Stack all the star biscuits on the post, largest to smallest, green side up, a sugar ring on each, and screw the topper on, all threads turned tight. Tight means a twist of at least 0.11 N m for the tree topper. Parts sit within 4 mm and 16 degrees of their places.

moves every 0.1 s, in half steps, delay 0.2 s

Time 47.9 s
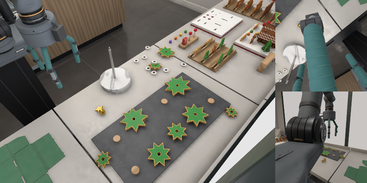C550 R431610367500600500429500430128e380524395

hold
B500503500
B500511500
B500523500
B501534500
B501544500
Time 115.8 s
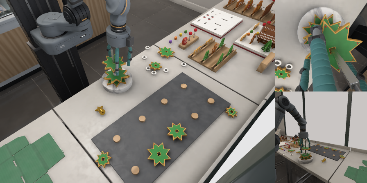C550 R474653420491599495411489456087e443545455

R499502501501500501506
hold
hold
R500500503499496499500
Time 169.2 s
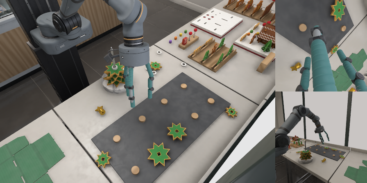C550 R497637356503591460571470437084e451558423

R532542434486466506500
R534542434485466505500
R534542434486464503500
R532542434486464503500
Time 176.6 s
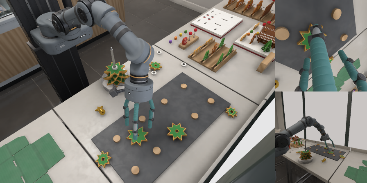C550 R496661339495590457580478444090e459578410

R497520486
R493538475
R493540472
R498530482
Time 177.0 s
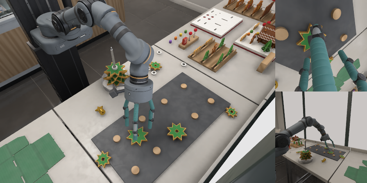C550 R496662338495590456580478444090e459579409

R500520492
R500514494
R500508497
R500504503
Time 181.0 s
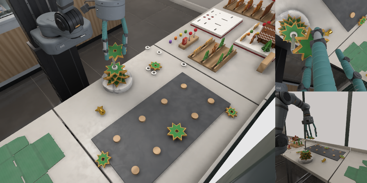C550 R471615401492597476563487423075e428541452

R482508546481500509500e489496553
R489514523489500506500
R493508513
R497502509499500501500
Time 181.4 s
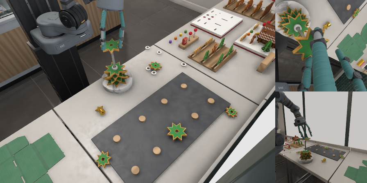C550 R467616412486591461564478426075e424540464

R499502504
R500512500
R500520500
R500524500
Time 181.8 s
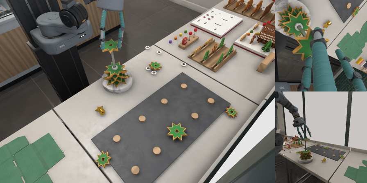C550 R467617413486591460564478427075e424540465

R501522501
R501512501
hold
hold
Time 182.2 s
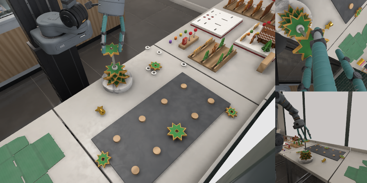C550 R467622413486591460564478427075e425540464

R499528499
R499556499
R500566500
R500564500
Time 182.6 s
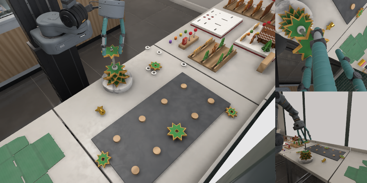C550 R467628413486591460564478427075e427540464

R500564500
R500560500
R500544500
R500526500
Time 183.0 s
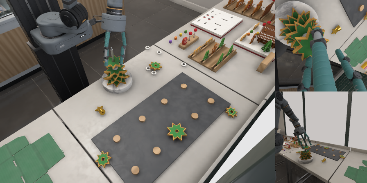C550 R467640413485591460564478427075e432541462

R500510500
hold
hold
R500500500500500500515
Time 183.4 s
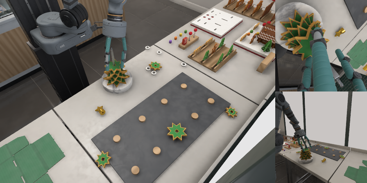C550 R467646413486591461564478427075e435542460

hold
hold
hold
hold
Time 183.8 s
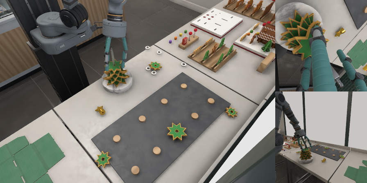C550 R467646413486591461564478427087e435541460

hold
R500484500
R500458500
R500430500
R499410499
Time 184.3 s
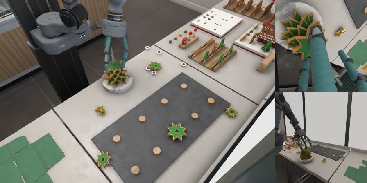C550 R467644413486591461564478427090e434541460

R500398500500502500460
R502396504501502501460
R515420528503502500460
R537464560507504498460
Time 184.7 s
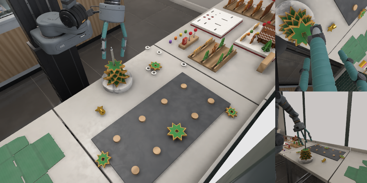C550 R467625413486591461564478427089e425540464

R551506580511506497465
R553538584511506497500
R548554580511504494500
R547560579512504492500
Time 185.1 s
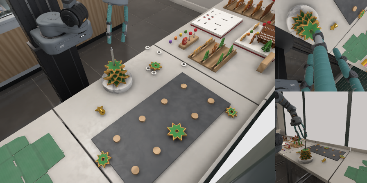C550 R474616425487593466562481424057e427540466

R547562576512504492500
R547562576514504494500
R548562578514504494500
R548562578514506491500e543512524
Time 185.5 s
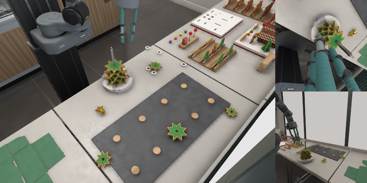C550 R485630444490596476558486420040e439542471

R548562578514506491500
R547562576514504491500
R547562576514504491500
R547560576512504492500
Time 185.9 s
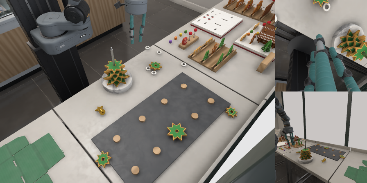C550 R494642459493598484554491417040e447544475

R548560578512504492500
R549562576514506491500
R542552564512504492500
R528532543508502494500
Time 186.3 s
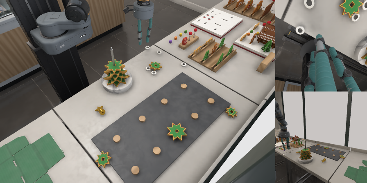C550 R506658478497600495551497414040e461551481

R514516524
R504506507503500497500
hold
hold
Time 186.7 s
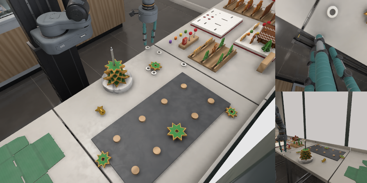C550 R511664487500600499549499413040e465554484

hold
R501522499
R501544499
R503546500
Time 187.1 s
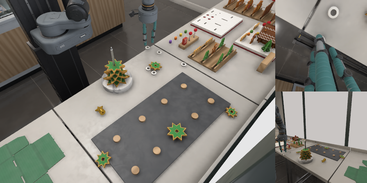C550 R511664487500600500549500413040e465554483

R501534501
R500522500
R500514500
R500508500
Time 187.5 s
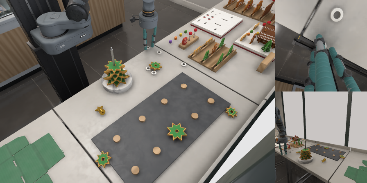C550 R511673487500600500549500413040e470558483

hold
hold
R500500500501500499481
hold
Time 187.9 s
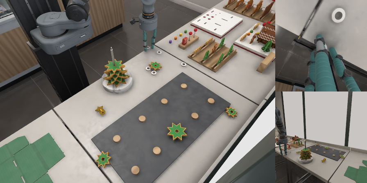C550 R511675487500600500549500413040e471559484

hold
hold
hold
hold
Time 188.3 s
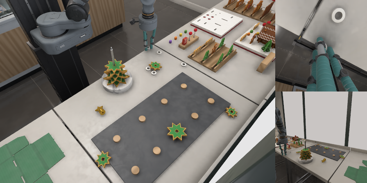C550 R511675487501600501549500413026e470558483

R500496500499500501494
R500478500
R499456499500500500500
R492434488
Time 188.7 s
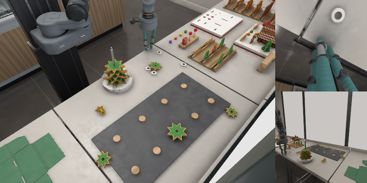C550 R511674486500600500549500413025e470558483

R484422474
R471424454
R462432435
R456438424
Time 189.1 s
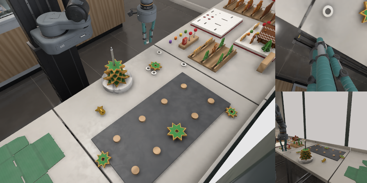C550 R508657481501600500549499413025e459550479

R455440422
R453440424
R455440425e445484474
R455440425
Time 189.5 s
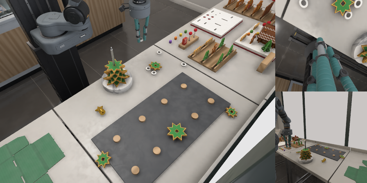C550 R498643464501600500549500413025e445544470

R455438425
R455438422
R456440421
R455442422
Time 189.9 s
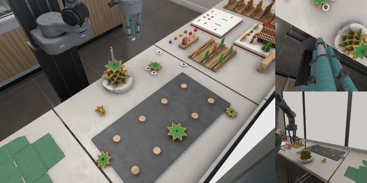C550 R490631450501600500549500413025e436541466

R453446421
R452458417
R452470417
R464484436
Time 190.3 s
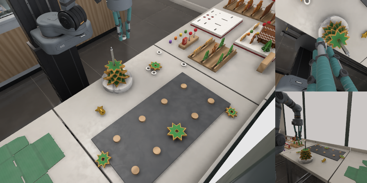C550 R478618430501600500549500413025e426540457

R477496460
R491500483
hold
hold
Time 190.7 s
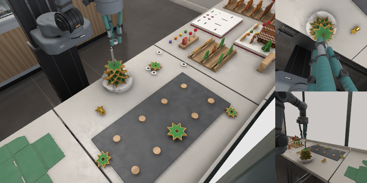C550 R473616420500600500549500413025e424540453

R488508492
R478514485
R480512487
R487508491
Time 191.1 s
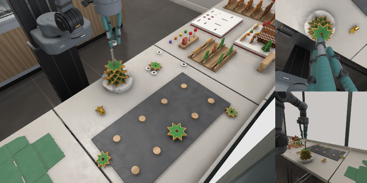C550 R471617419500600500549500413025e423540453

R496504496499500501500
R499504499
R500512500
R500520500
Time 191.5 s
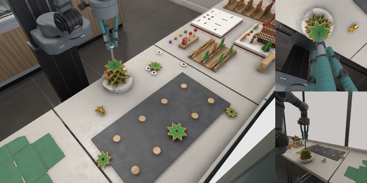C550 R469619417500600499549500413025e421540452

R500522500
R500520500
R499512501
R500504500
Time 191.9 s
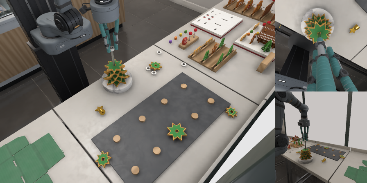C550 R469623417500600500549500413025e422540452

R500500500
hold
R500506500
R500536500
R500570500
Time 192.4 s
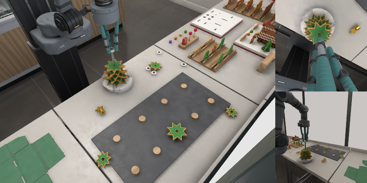C550 R469624417500600499549499413025e422540452

R500586500
R500580500
R500556500
R500530500
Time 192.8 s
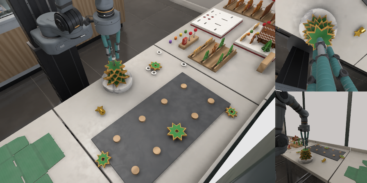C550 R469637417499600500549500413025e426541450

hold
hold
R500500500
hold
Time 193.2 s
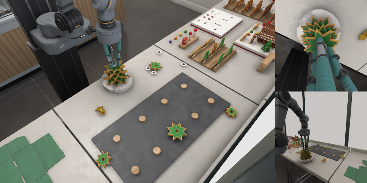C550 R469645417500600499549500413025e428541448

R500500500500500500515
hold
hold
hold
hold
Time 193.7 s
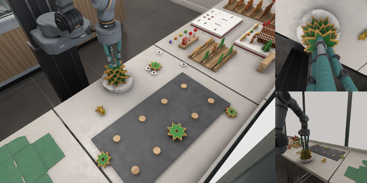C550 R469645417500600499549499413030e428541448

hold
R500496500
R500470500
R500438500e481494520
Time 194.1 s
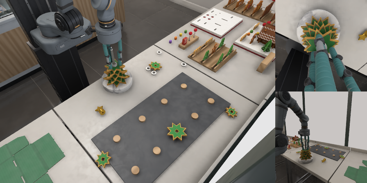C550 R469645417500600499549499413040e428541448

R500414500
R501402499500500500540
R509406487497496500540
R523420472494488500540
